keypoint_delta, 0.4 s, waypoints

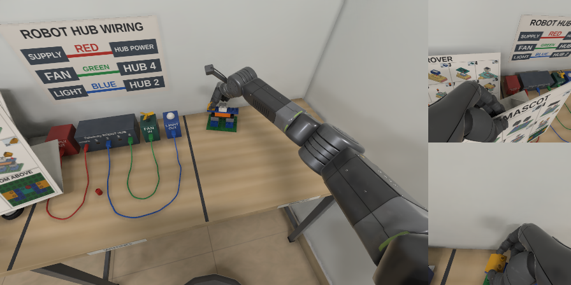R -4 473 639, -46 89 5, 10 0 99, 15, tips 16 26 124, 15 67 125, 7 45 63, -10 43 56, -22 42 51. L -636 221 244, 65 76 -2, 30 -29 -91, 0, tips 15 -40 124, 21 -53 125, 4 -51 125, -12 -49 122, -28 -50 110. Base. Head -9 45. Camera 572, 1 74 67, 100 -1 0

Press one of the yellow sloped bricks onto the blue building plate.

R501504499502500515499501485t504540481i507460479m500500500r499499501l500500501 L500499500500500500500501500t503462478i498525486m500507497r501506497l500499500 B500500500 E500500
